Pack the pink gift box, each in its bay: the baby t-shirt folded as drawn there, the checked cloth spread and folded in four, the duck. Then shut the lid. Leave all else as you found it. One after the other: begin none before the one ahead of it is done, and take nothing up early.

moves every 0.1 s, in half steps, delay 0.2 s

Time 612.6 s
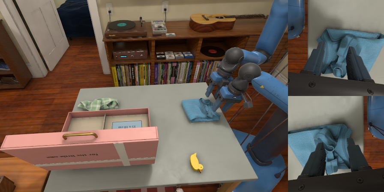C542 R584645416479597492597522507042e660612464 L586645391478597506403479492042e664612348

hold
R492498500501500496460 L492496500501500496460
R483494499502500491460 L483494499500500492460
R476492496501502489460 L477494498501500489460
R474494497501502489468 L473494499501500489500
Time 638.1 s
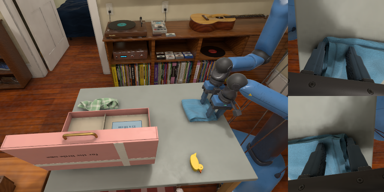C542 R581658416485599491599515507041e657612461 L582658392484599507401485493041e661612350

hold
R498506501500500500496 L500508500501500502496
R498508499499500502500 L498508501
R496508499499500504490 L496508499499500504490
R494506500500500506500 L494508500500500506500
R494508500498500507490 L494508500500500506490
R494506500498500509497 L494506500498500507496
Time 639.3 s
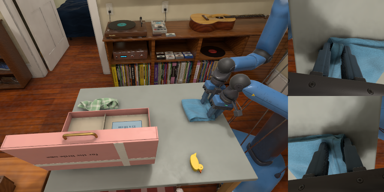C542 R579658415477597490597524507031e660612463 L581658392475597506403476493024e664612349

R492508500499500513500 L493508498499500511500
R492508500499500511490 L493508498498500509495
R494506502500500506490 L494506500
R494506502501500502492 L496506499500500500496
L496506499500500500500
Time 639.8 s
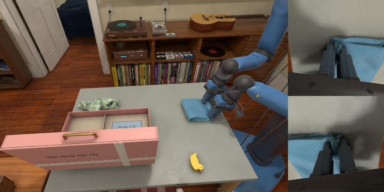C542 R578658415467594489594533507016e663611466 L580658392466594506406466493011e667612346

R498506501500500500497 L498506499
hold
R500508500 L499508498
R500510500
L498508499
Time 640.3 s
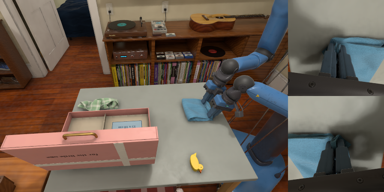C542 R577658415466593489593535506008e663611466 L579658392465593506406465493008e667612346

hold
hold
hold
R498510501
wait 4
L498510499
hold
L499508498
hold
L498510499
hold
hold
L499508498
hold
L498510499
hold
hold
L499508498
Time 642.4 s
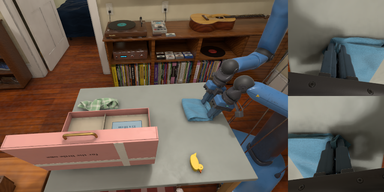C542 R577658415466593489593535506008e663611466 L579658392465593506407465493008e667612346

hold
L498510499
hold
hold
L499508498
hold
L498510499
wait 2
L499508498
hold
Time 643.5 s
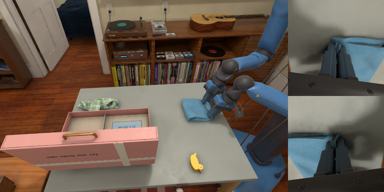C542 R577658415466593489593535506008e663611466 L579658392465593506407465493008e667612346

L498510499
hold
hold
L499508498
hold
L498510499
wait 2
L499508498
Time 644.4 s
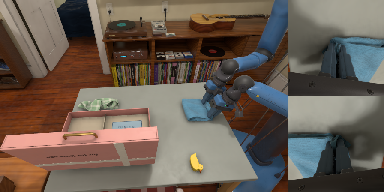C542 R577658415466593489593535506008e663611466 L579658392465593506407465493008e667612346

hold
L498510499
hold
hold
L499508498
hold
L498510499
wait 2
L499508498
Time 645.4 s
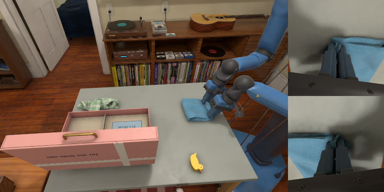C542 R577658415466593489593535506008e663611466 L579658392465593506407465493008e667612346

hold
L498510499
hold
L499508498
hold
hold
L499510498
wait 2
R498508501 L498506499
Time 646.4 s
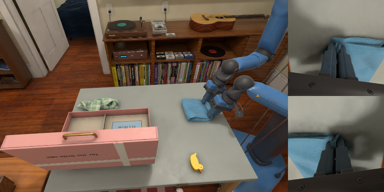C542 R577658415466593489593535506008e663611466 L579658392465593506407465493008e667612346

R498504501 L498502499
R498500501501500496500 L498498499499500496500
R498496501 L498494499
R498494501501500498500 L496490499499500498500
R498492501501500498500 L498488501499500498500
R498488501501500498500 L498486501
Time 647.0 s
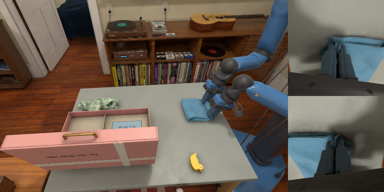C542 R577657415467594489594533507008e663611465 L579657392466594505406467493008e666612347

R498488501501500498500 L498488501499500498500
R498488499499500498500 L498488501
R498488499499500498500 L498490501501500498500
R498490501501500498500 L499490498
R498492501 L499490498499500498500
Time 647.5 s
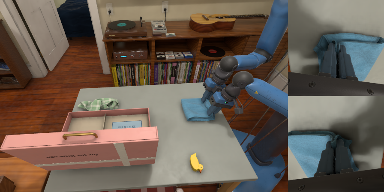C542 R576654415470595490595531507008e661611464 L578653392468595505405468493008e664612348

hold
hold
hold
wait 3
L501502502
hold
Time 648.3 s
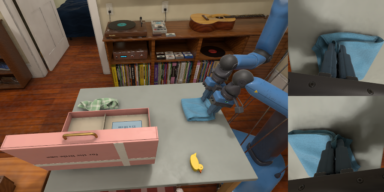C542 R576652415470595491595530507008e660612463 L578652392469595505405469493008e663612349

L500500500
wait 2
R502502499499500498500 L499502498499500496500
R502506499499500496500 L499504498500500494500
R502508501500500494500 L497504497502500491500
R502508501500500494500 L497506497501500489500
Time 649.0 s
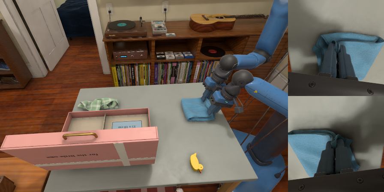C542 R576652415471595490595530507008e660612463 L578652392470595505405471493008e663612349

R502508499500500494500 L497506497499498490500
R502510499 L497506497499498490500
R502510499501500496500 L498508494501500489500
R504510501500500494500 L498506494502500491500
R502508501498500494500 L499504496500500492500
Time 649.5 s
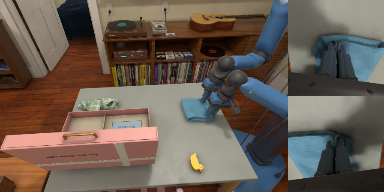C542 R577655415476597491597525507008e658612462 L577654391479598505402479493007e659612351

R502508499499500496500 L498504499500500492504
L498502499500500494500
R501502502501500498500 L499500498501500496510
R501502502 L501500498
L504498499499500496509
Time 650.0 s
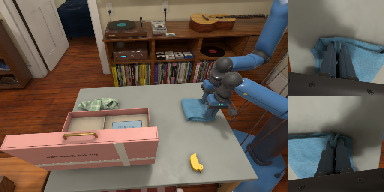C542 R577657415479597490597521507008e657612461 L577655390486599506401487493012e656612353

L504496499
L504494499499500498506
L504490499
L506488500500500500507
L508486500498500501500
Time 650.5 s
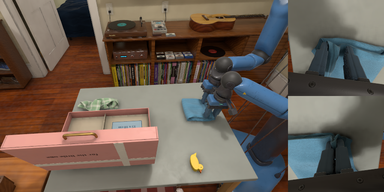C542 R577657415480598490598521507008e657612461 L577655389489599506401489493032e655612353

L510488497498500499505
L508492498
L508494498
L510498497498500501500
L510500497
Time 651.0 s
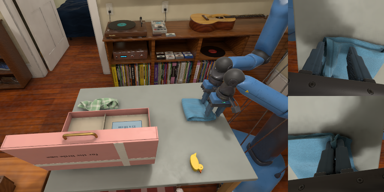C542 R577657415480598490598521507008e657612461 L579652389489599505401490493044e656612353

L510502499498500501500
L508502500498500499500
L504502499
hold
hold
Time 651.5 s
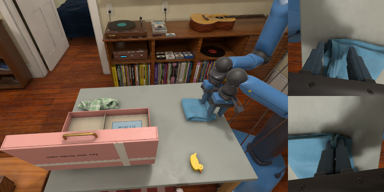C542 R577657415480598490598521507008e657612461 L582652388490599503401490493044e658612352

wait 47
L499504502
L497508503501500502500
L497510503
L497512503501500502503
L495512504
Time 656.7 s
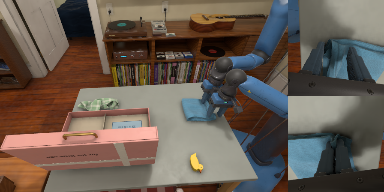C542 R577657415480598490598521507008e657612461 L582653389489599503401489493044e658612352

L495512504501500502500
L495510504
L497510503
hold
L498500501
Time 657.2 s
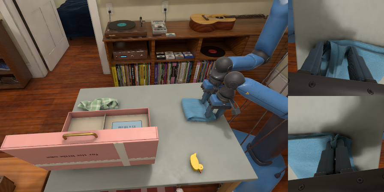C542 R577657415480598490598521507008e657612461 L580656390488599503401488493047e658612352

hold
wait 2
L500504500
L500508500
L498508501
L498508501
